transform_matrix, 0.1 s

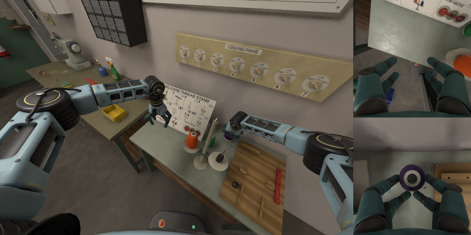R 613 -314 90, 32 -19 -93, -51 -86 1, 45, tips 19 -30 131, 19 31 131, -19 10 126, -19 -10 126. L 541 129 247, 0 0 -100, -17 -98 0, 59, tips 19 37 131, 19 -38 131, -19 -37 131, -19 37 131. Base. Camera 135 6 731, 67 5 -74, 8 -100 0
right matrix: 0.802 -0.507 0.317 0.613 -0.469 -0.862 -0.193 -0.314 0.371 0.006 -0.929 0.090; gripper: 0.045; thumb: 0.019 -0.030 0.131; index: 0.019 0.031 0.131; middle: -0.019 0.010 0.126; ring: -0.019 -0.010 0.126
left matrix: 0.985 -0.173 -0.002 0.541 -0.173 -0.985 -0.003 0.129 -0.002 0.004 -1.000 0.247; gripper: 0.059; thumb: 0.019 0.037 0.131; index: 0.019 -0.038 0.131; middle: -0.019 -0.037 0.131; ring: -0.019 0.037 0.131
base: 0.000 0.000 0.000

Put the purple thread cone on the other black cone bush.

right matrix: 0.802 -0.508 0.316 0.589 -0.470 -0.862 -0.192 -0.307 0.370 0.006 -0.929 0.138; gripper: 0.030; thumb: 0.019 -0.014 0.127; index: 0.019 0.008 0.125; middle: -0.019 0.008 0.125; ring: -0.019 -0.009 0.125
left matrix: 0.985 -0.173 -0.001 0.540 -0.173 -0.985 -0.003 0.128 -0.001 0.003 -1.000 0.248; gripper: 0.058; index: 0.019 -0.037 0.131; middle: -0.019 -0.036 0.131
